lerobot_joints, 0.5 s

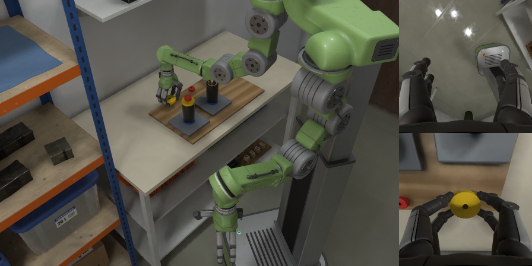R joints 48 4 38 46 34 -108 -48, 387 -542 66, 0 0 -100, 83 56 0, 41, tips 19 -28 146, 18 29 146, -18 28 146, -18 -29 146. L joints 25 -32 68 81 110 160 164, 379 334 225, 0 0 -100, -20 -98 0, 126, tips 18 74 147, 18 -74 147, -18 -74 147, -18 74 147. Torso joints 840. Base. Camera 595 976 1313, -16 -70 -69, -97 24 -2
{"right_j1.pos": 48.4, "right_j2.pos": 4.4, "right_j3.pos": 38.5, "right_j4.pos": 46.2, "right_j5.pos": 34.4, "right_j6.pos": -107.7, "right_j7.pos": -48.3, "right_grip.pos": 32, "right_thumb_x.pos": 19.1, "right_thumb_y.pos": -28.1, "right_thumb_z.pos": 145.8, "right_index_x.pos": 18.4, "right_index_y.pos": 28.6, "right_index_z.pos": 146.0, "right_middle_x.pos": -18.4, "right_middle_y.pos": 27.7, "right_middle_z.pos": 145.7, "right_ring_x.pos": -18.4, "right_ring_y.pos": -28.8, "right_ring_z.pos": 145.8, "left_j1.pos": 24.8, "left_j2.pos": -32.4, "left_j3.pos": 68.5, "left_j4.pos": 81.0, "left_j5.pos": 109.7, "left_j6.pos": 159.5, "left_j7.pos": 163.5, "left_grip.pos": 100, "left_thumb_x.pos": 18.4, "left_thumb_y.pos": 74.0, "left_thumb_z.pos": 146.6, "left_index_x.pos": 18.4, "left_index_y.pos": -74.1, "left_index_z.pos": 146.5, "left_middle_x.pos": -18.4, "left_middle_y.pos": -74.1, "left_middle_z.pos": 146.5, "left_ring_x.pos": -18.4, "left_ring_y.pos": 74.1, "left_ring_z.pos": 146.5, "t1.pos": 840.4, "forward.pos": 0.0, "left.pos": 0.0, "turn_left.pos": 0.0}

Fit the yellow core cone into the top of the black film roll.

{"right_j1.pos": 56.2, "right_j2.pos": -13.3, "right_j3.pos": 55.2, "right_j4.pos": 62.2, "right_j5.pos": 48.1, "right_j6.pos": -131.1, "right_j7.pos": -42.6, "right_grip.pos": 20, "right_thumb_x.pos": 18.8, "right_thumb_y.pos": -15.9, "right_thumb_z.pos": 142.5, "right_index_x.pos": 18.4, "right_index_y.pos": 10.0, "right_index_z.pos": 140.5, "right_middle_x.pos": -18.4, "right_middle_y.pos": 10.7, "right_middle_z.pos": 140.8, "right_ring_x.pos": -18.4, "right_ring_y.pos": -10.2, "right_ring_z.pos": 140.7, "left_j1.pos": 24.7, "left_j2.pos": -32.1, "left_j3.pos": 67.7, "left_j4.pos": 81.2, "left_j5.pos": 110.1, "left_j6.pos": 159.2, "left_j7.pos": 163.9, "left_grip.pos": 100, "left_thumb_x.pos": 18.4, "left_thumb_y.pos": 74.0, "left_thumb_z.pos": 146.6, "left_index_x.pos": 18.4, "left_index_y.pos": -74.1, "left_index_z.pos": 146.5, "left_middle_x.pos": -18.4, "left_middle_y.pos": -74.1, "left_middle_z.pos": 146.5, "left_ring_x.pos": -18.4, "left_ring_y.pos": 74.1, "left_ring_z.pos": 146.5, "t1.pos": 842.3, "forward.pos": 0.0, "left.pos": 0.0, "turn_left.pos": 0.0}
